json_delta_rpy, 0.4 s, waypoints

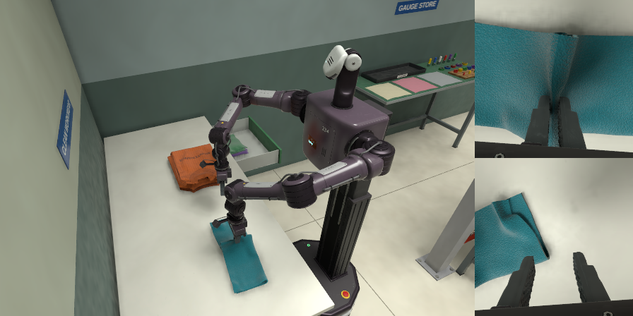R 481 -225 948, 7 14 -99, -32 -94 -16, 40. L 510 13 871, 0 0 -100, -6 -100 0, 8. Base. Camera 796 776 1921, -30 -74 -60, -92 39 -3

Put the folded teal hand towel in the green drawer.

{"right": {"position": {"x": -72.3, "y": 29.4, "z": 2.9}, "rotation": {"roll": 19.9, "pitch": -7.1, "yaw": -8.9}}, "left": {"position": {"x": -6.4, "y": 11.1, "z": 158.8}, "rotation": {"roll": 0.9, "pitch": -2.6, "yaw": -10.3}, "grip": 0.05}, "base": {"forward": -0.1, "left": -0.1, "turn_left": 0.0}}
